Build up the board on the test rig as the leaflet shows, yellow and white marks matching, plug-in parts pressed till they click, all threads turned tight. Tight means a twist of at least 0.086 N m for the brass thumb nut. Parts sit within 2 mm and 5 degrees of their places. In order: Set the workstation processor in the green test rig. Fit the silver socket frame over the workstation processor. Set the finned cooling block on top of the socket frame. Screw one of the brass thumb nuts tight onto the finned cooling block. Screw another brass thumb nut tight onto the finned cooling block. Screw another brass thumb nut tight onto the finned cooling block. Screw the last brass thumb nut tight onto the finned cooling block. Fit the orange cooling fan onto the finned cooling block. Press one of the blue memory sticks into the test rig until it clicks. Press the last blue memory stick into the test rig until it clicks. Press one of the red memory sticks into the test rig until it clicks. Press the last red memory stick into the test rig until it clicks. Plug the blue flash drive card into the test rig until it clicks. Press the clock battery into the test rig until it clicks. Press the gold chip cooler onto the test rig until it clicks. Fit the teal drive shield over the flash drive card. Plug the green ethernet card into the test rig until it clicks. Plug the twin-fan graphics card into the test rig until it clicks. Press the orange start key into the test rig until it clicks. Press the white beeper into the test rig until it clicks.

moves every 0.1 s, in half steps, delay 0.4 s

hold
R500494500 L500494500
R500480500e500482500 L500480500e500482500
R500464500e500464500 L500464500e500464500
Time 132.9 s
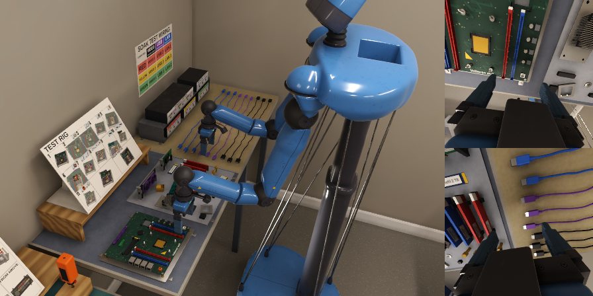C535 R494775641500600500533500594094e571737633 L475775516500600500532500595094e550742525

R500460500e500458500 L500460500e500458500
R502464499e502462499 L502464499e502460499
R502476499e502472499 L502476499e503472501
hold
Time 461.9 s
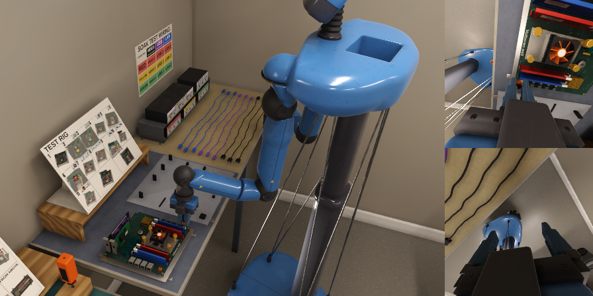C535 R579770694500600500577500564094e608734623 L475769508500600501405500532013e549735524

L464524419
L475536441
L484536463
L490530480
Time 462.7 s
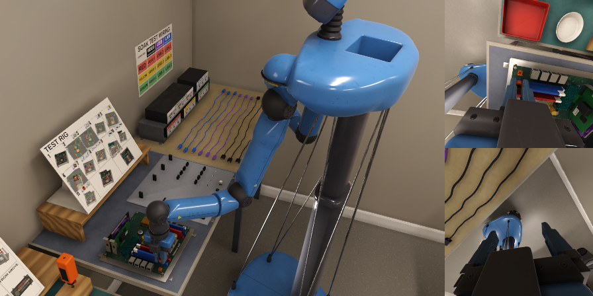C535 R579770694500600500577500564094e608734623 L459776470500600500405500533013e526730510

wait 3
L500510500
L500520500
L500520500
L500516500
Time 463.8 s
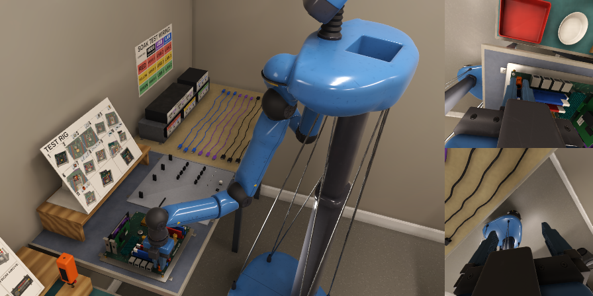C535 R579770694500600500577500564094e608734623 L458782469500600500405500533013e526730510

hold
hold
L500508500
L500514500
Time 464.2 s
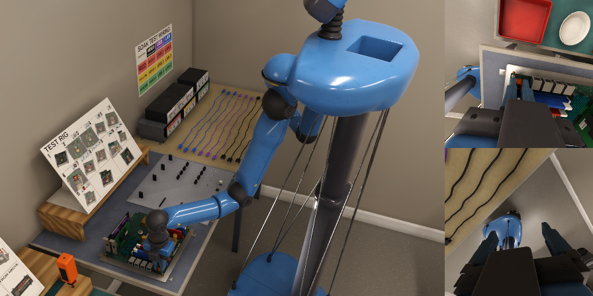C535 R580770694500600500577500564094e608734623 L458783469500600499405500533013e526730510

L500518500
L500522500
L500526500
L500528500501500497500
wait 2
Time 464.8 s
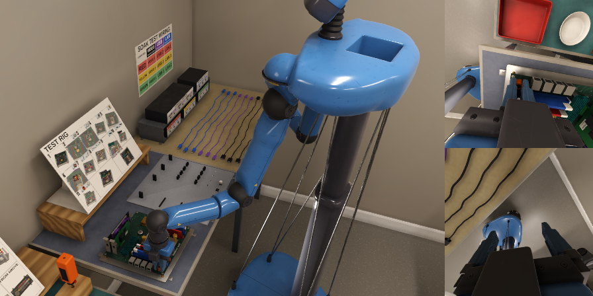C535 R580770695499600500577501564094e608734623 L458784469500600499405500533013e526729510

L500522500
L500516500
L500510500
L500506500
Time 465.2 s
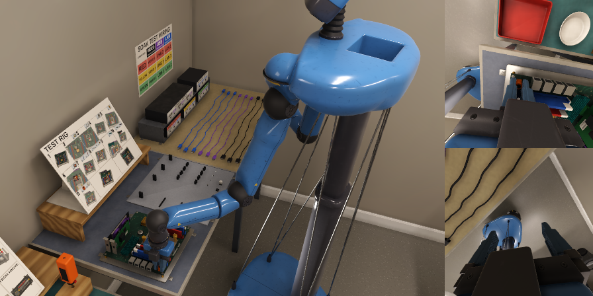C535 R580770695499600500577501564094e608734623 L458784469500600499405500533013e526729510

L500504500
hold
L500502500
hold
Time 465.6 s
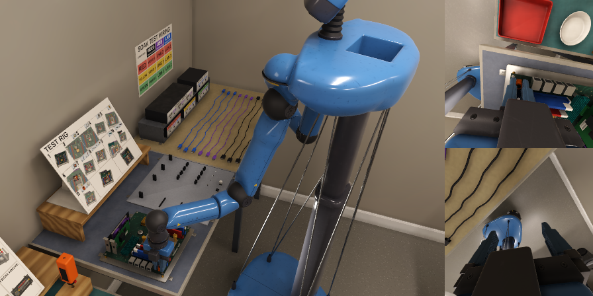C535 R580770694500600500577500564094e608734623 L458784469501600500405501533013e526730510

hold
L500502500500500500510
L500502500500500500507
hold
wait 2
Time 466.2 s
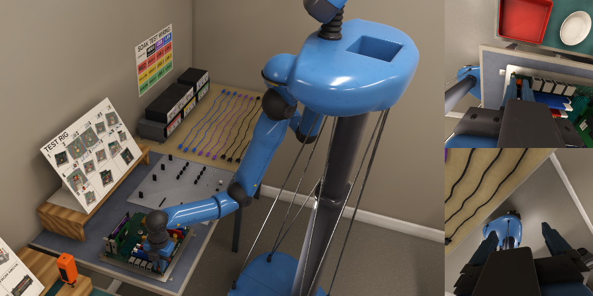C535 R579770694500600500577500564094e608734623 L458784469501600500405501533013e526730510

hold
hold
hold
L501476502
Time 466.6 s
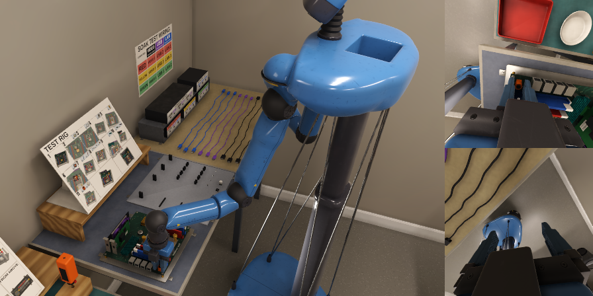C535 R579770694500600500577500564094e608734623 L458784469501600500405501533020e526730510

L504450509
L516442537
L531448569
L541466596
L548484612502500499503
L550496618
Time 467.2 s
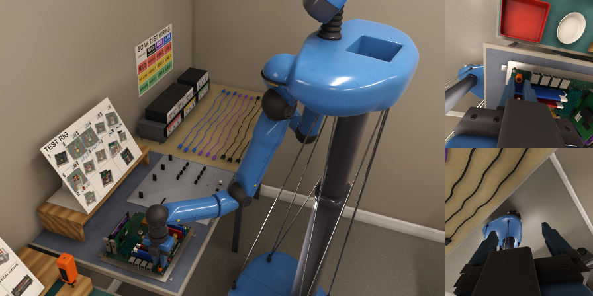C535 R579770694500600500577500564094e608734623 L459775472500600500405500533020e528730511

L550502618500498500504
L552506617
L551510615502500499505
L550512618
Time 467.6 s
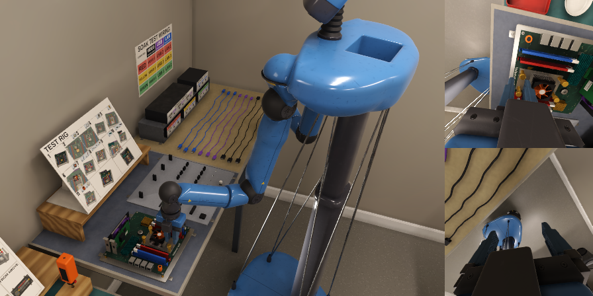C535 R579770694500600500577500564094e608734623 L469770496500600500405500533020e541734521

L550510618502500499506
L552510617
L550512618
L550512618
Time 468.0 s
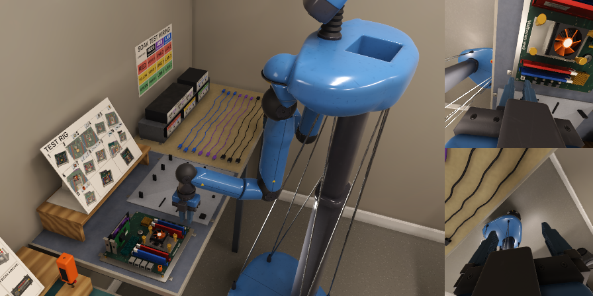C535 R579770694500600500577500564094e608734623 L480772521500600499405500532024e557734525

L549514616
L549514614
L549514614
L549514614
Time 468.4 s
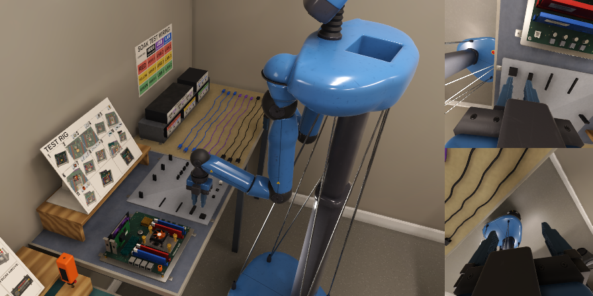C535 R579770694500600500577500564094e608734623 L490774544500600499405500532026e563734522

L546514609
L543514599
L537512584
L528508566
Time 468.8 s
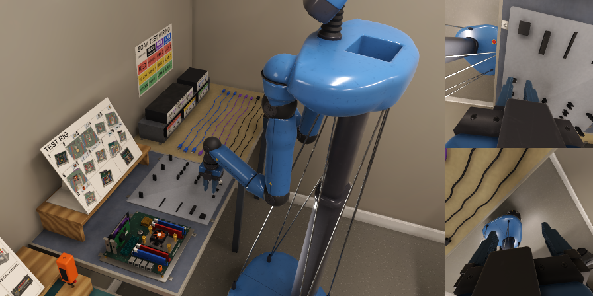C535 R579770694500600500577500564094e608734623 L502777572500600499405500532026e558734519

L521506548
L512504525
hold
hold
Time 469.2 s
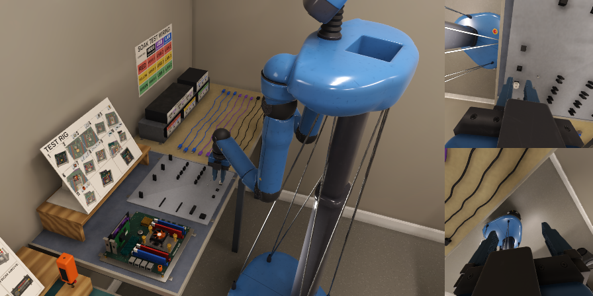C535 R579770694500600500577500564094e608734623 L510779591500600499405500532026e552735525

hold
hold
L499514498
L499528498
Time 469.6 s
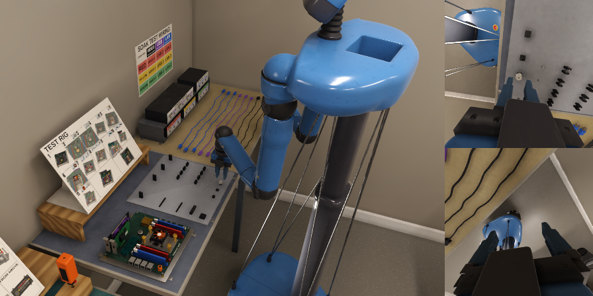C535 R579770694500600500577500564094e608734623 L511780594500600500405500532026e551735526

L499530498
L499526498
L502522499
L500520500
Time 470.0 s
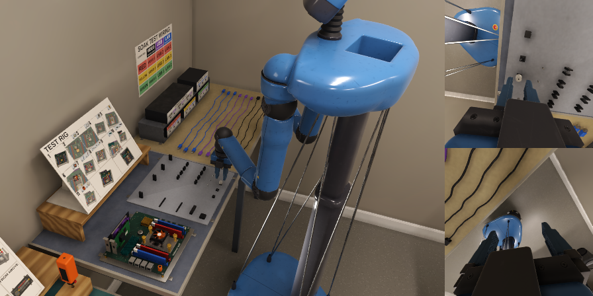C535 R579770694500600500577500564094e608734623 L511783594500600500405500532026e551735526

L500512500
hold
hold
hold
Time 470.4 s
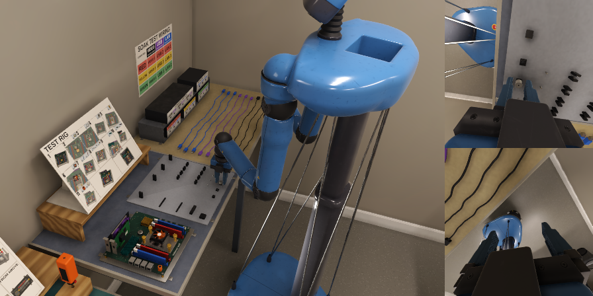C535 R579770694500600500577500564094e608734623 L511788594500600500405500532026e552735525

L500500500500500500474
hold
hold
L500498500
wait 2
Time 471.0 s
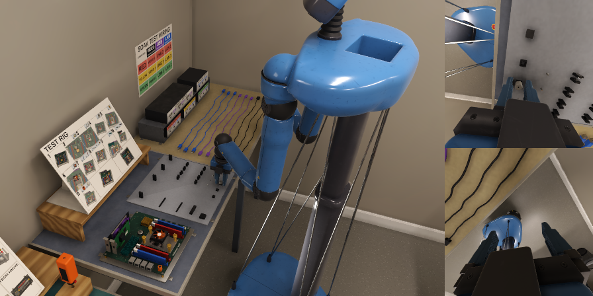C535 R579770694500600500577500564094e608734623 L511789594500600500405500532026e552735525

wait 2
L497478493
L490458480
L475466447
L459480415
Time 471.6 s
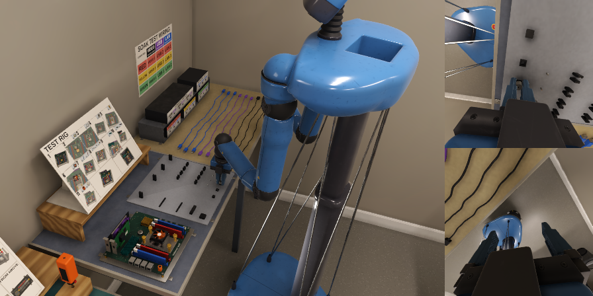C535 R579770694500600500577500564094e608734623 L511789594500600500405500532013e552735525

L451488395
L448490387
L445490386
L445490386
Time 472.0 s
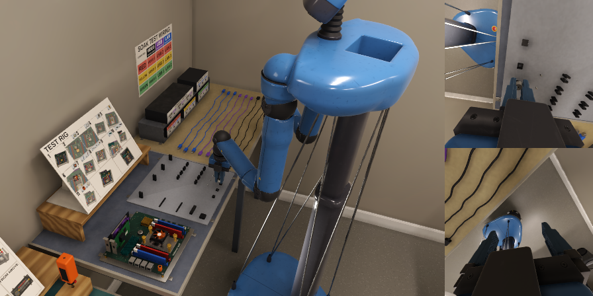C535 R579770695500600500577500564094e608734623 L507782586501600500405500532013e555734521

L445492386
L446494388
L447496390
L448498394
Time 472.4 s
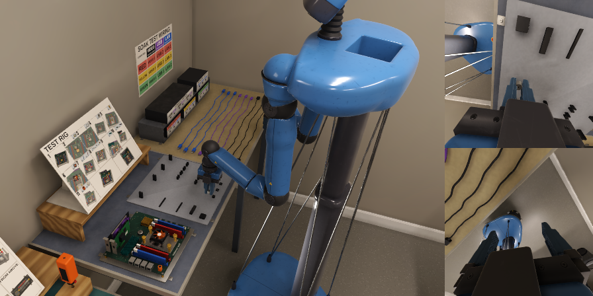C535 R579770694500600500577500564094e608734623 L495780561501600501405501532013e562734519

L454498404
L460498419
L470498439
L479500457
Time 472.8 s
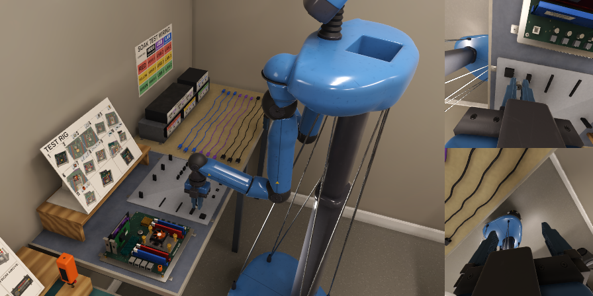C535 R579770694500600500577500564094e608734623 L484779536501600501405500532013e560734524

L489500476
hold
hold
hold
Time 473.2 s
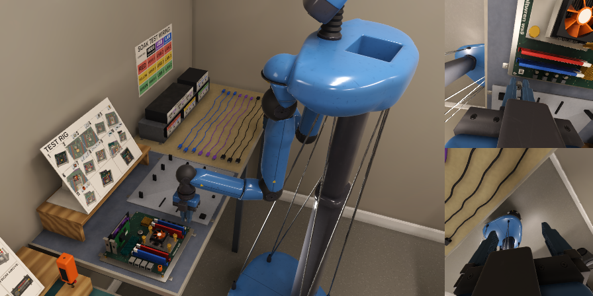C535 R579770694500600500577500564094e608734623 L476778520501600500405500532013e554735525

hold
hold
hold
L498510501
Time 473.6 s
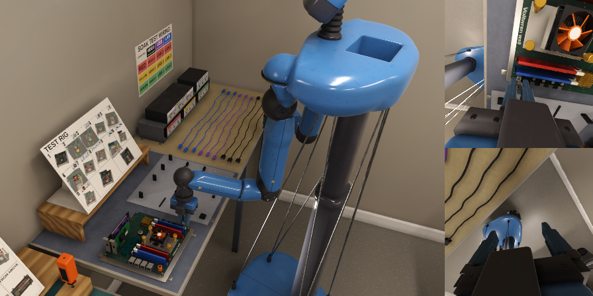C535 R579770694500600500577500564094e608734623 L475778519500600500405500532013e553735525

L498520501498500501500
L500520500
L500516500
L500512500
L500512500
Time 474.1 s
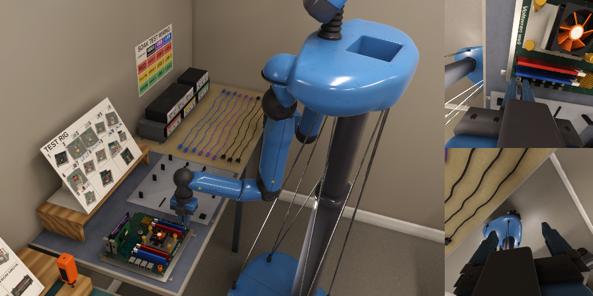C535 R579770694500600500577500564094e608734623 L475780519500600500405501532013e553735525

hold
hold
hold
L501508502
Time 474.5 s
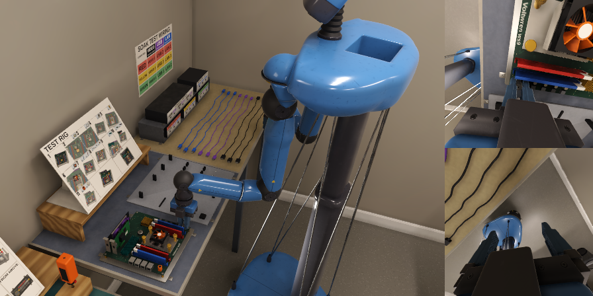C535 R580770694500600500577500564094e608734623 L475783519500600499405500532013e554735525

L500512500
L500518500
L501522502
L501524502
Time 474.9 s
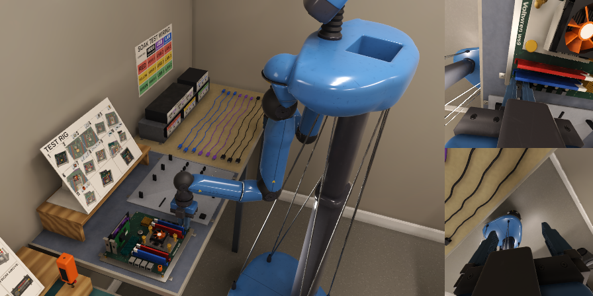C535 R580770694500600500577500564094e608734623 L475784519500600499405500532013e554735525

L501528502
hold
hold
L501522502
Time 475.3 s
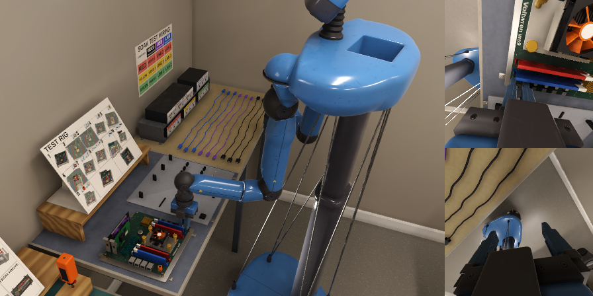C535 R580770694499600500577501564094e608734623 L475784518499600498405500532013e554734525

L501516502
L501510502
L501506502
L501502502
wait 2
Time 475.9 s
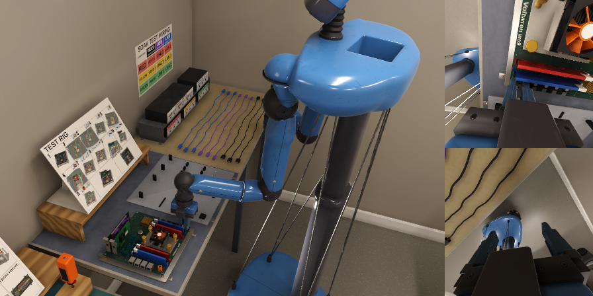C535 R580770694499600500577501564094e608734623 L475784518500600499405500532013e554735525

L499502503500500500510
L499502503500500500507
hold
hold
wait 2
